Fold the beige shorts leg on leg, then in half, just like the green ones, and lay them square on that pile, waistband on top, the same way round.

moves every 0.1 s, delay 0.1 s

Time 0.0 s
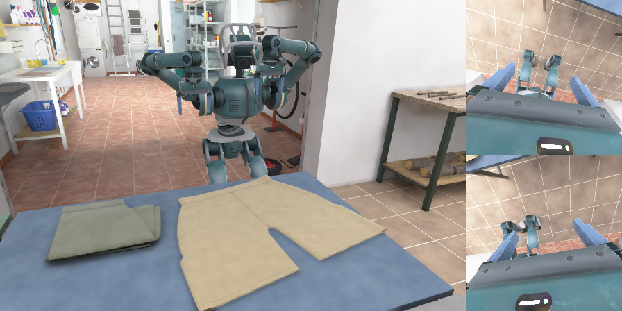C523 R459582564500600501406500466110e404538613 L540568598500600500406500465110e595528647

hold
B502499499
B509495496
B517490493
B526485489
B534481485
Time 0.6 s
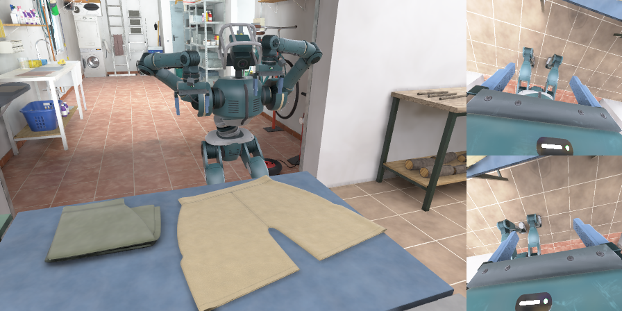C523 R455582558500600500405500468110e402538608 L537568590500600500406500467110e594528638

B542477482
B547473480
B552470478
B556468476
B558467474
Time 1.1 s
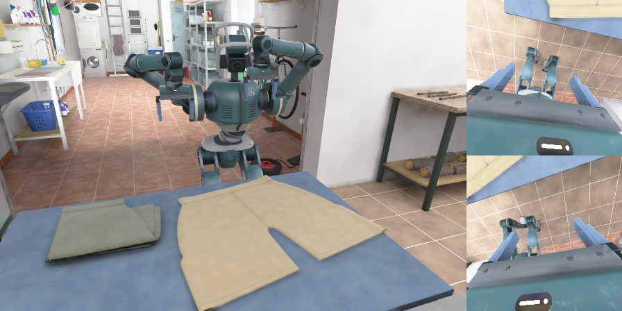C523 R440582532500600500403500475110e391538587 L525568559500600500403500475110e584528602

B559465474
B559465474
B558466475
B556468475
B552470477
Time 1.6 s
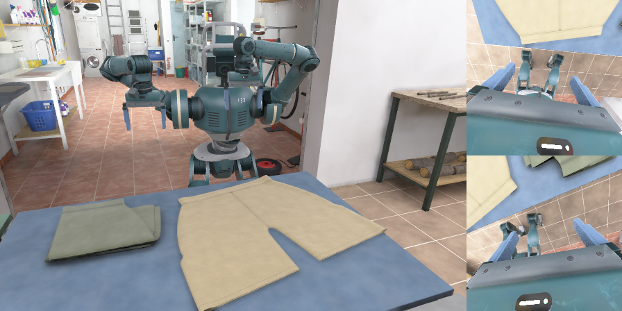C523 R421582506500600501401500484110e378538567 L507569525500600500401500483110e572528566

B547473479
B541477482
B535481485
B527485489
B518490492
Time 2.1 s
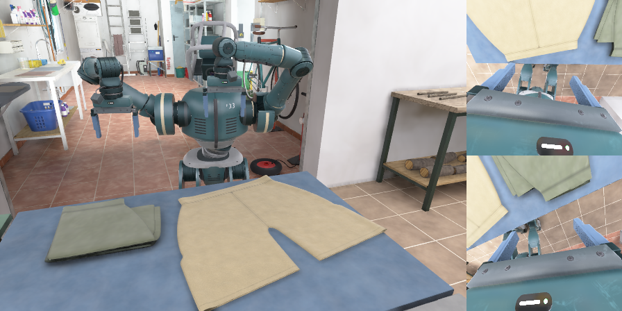C523 R403582485500600501400500491110e363538547 L491569497500600500400500490110e557528531

B509495496
hold
B501500500
B501499499
B503498499
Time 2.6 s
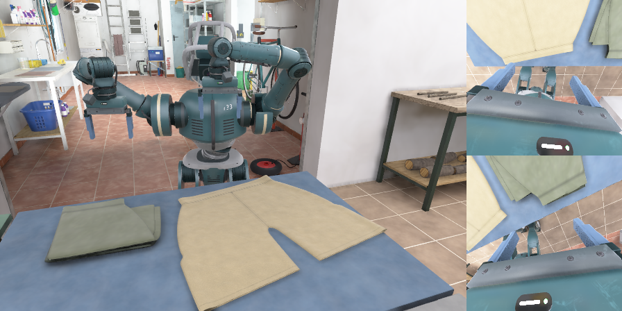C523 R402582483500600500400500492110e362538545 L489568495500600500400500491110e555528528

B504498499
B505498498
B505497498
B505497498
B506496497
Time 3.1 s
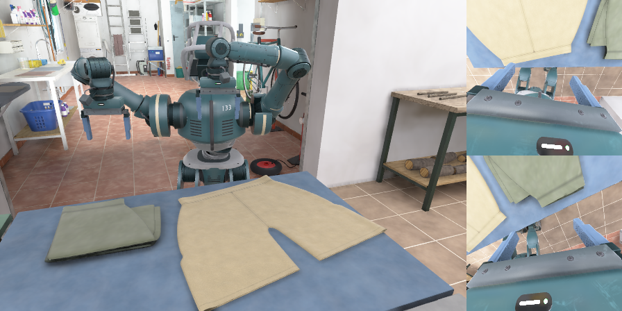C523 R400582481500600501400500492110e360538544 L487568492500600500400500492110e554528524

B507496497
B508496497
B508496497
B508496496
B508495496
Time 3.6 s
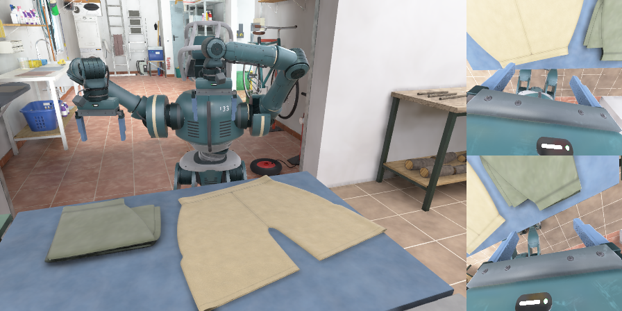C523 R397582478500600500400500494110e358538541 L484568488500600500400500493110e551528519

B509495496
B509495496
B509495496
B509495496
B510495496
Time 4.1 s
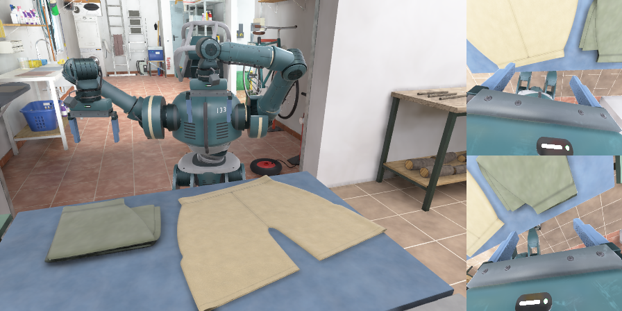C523 R393582475500600500400500495110e356538538 L481568483500600500400500494110e548528514

B510495496
B509494496
B509494496
B509495496
B509496496
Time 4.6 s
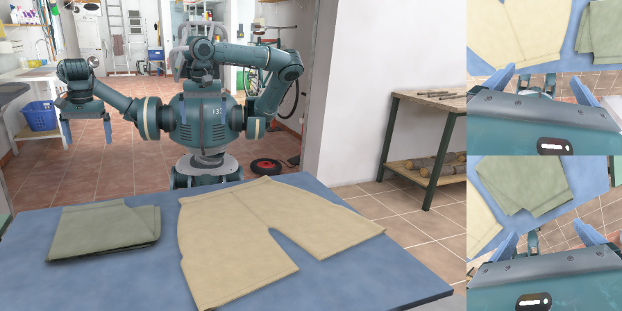C523 R389582471500600500400500497110e352538535 L477568478500600500400500496110e545528508

B508496497
B508496497
B507496497
B506496497
B506496497
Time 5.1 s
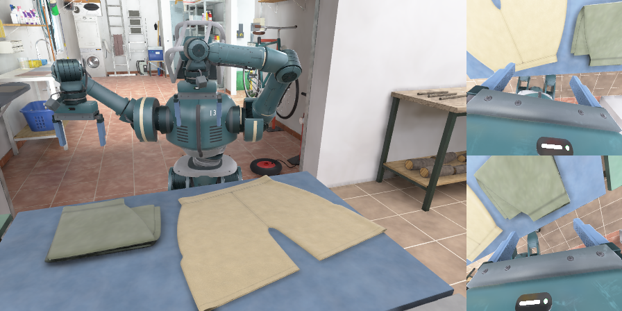C523 R386582467500600501400500498110e350538532 L474568474500600500400500497110e542528502

B506497498
B505498498
B503498498
B503498499
B502499499
